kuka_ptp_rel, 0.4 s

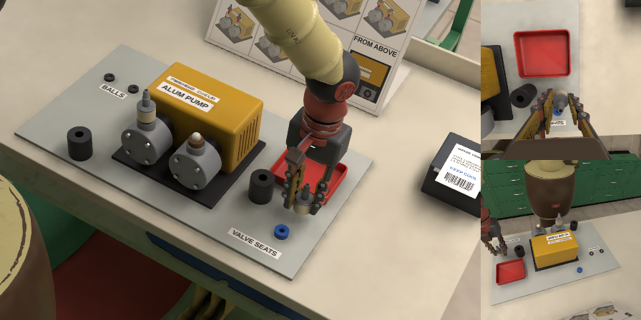R joints 34 32 33 79 0 37 -37, 542 -351 863, -1 0 -100, 5 -100 0, 30. Torso joints 270. Camera -322 -680 1880, 61 33 -72, 55 -83 9

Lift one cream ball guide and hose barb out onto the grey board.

PTP_REL {A1 -0.14, A2 2.23, A3 0.65, A4 -1.12, A5 -0.01, A6 -1.79, A7 0.15}
GRIP(22.1)
